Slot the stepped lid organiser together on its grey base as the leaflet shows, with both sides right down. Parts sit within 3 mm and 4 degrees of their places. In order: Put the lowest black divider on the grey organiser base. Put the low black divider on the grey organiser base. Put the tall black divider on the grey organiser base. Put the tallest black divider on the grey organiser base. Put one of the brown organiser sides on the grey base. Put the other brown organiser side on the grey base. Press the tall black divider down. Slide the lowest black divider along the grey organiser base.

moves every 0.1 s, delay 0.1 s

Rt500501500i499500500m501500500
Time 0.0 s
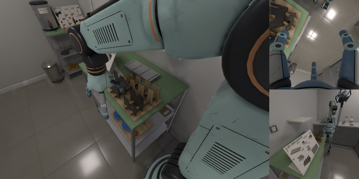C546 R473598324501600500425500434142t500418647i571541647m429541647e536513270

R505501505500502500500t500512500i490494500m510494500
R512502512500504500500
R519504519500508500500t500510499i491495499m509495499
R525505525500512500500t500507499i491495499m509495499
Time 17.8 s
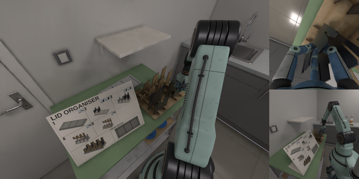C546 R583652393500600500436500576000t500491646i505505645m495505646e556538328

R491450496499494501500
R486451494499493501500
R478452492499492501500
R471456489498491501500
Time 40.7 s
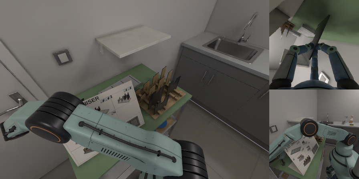C546 R413648344549551571418498557000t500492645i505505645m496505645e455570287

R501508500
R500507500
R500506500
R500506500i467479465
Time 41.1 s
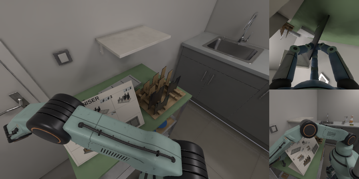C546 R413651344548551571418497557000t500492645i505505645m495505645e454572287

R500508500
R500508500
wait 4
Rt500516490i481488485m520487485
Rt500499500i499500500m501500500
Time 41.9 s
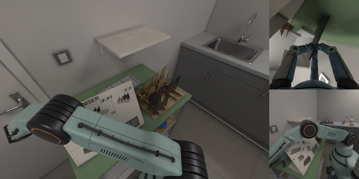C546 R413651344548550572418497557000t500492645i505505644m495505645e453572287

Rt500498500i502501500m499501500
Rt500497500i504502500m498502500
Rt500497499i503501499m498501499
hold
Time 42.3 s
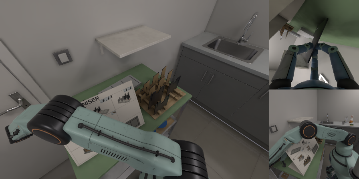C546 R413653344548551571418497557005t500488646i507507645m493507646e454573287

hold
Rt500499501i503501501m496501501
Rt500498501i504501501m496501501
Rt500498501i504501501m496501501
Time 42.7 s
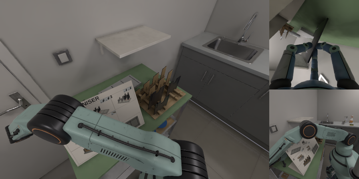C546 R413653344548551571418497557010t500486645i510508645m490508645e454573287

Rt500498501i503500501m497500501
Ri502500501
R500500501499500501500
R500498501496500503500
R501497501494500503500
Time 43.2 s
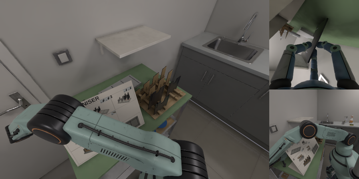C546 R413653344548551571418497557016t500484646i513508646m486508646e454573287

R501497502493500504500
R500497502493500504500
R500496502493500504500
R500497502493500504500
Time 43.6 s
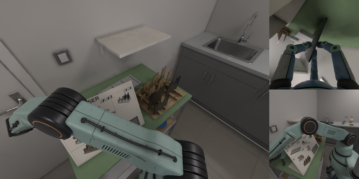C546 R413652345545561566418498558016t500484646i514508646m486508647e457567289

R501498502493500504500
R501499502493500504500
R501500502494500504500
R501500502494500504500
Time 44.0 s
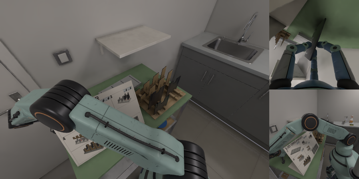C546 R413652346541570559418499558016t500484646i514508646m486508647e460563291

R501499502493500505500
R501500501493500505500
R501500501493500505500
R501501502494500504500
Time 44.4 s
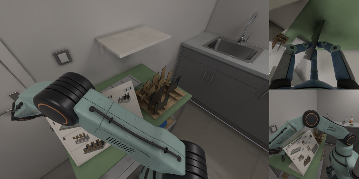C546 R414652346536578552418499558016t500484646i514508646m486508647e463559293

R501500502494500504500
R501500502493500505500
R502500502493500505500
R501500502493500505500
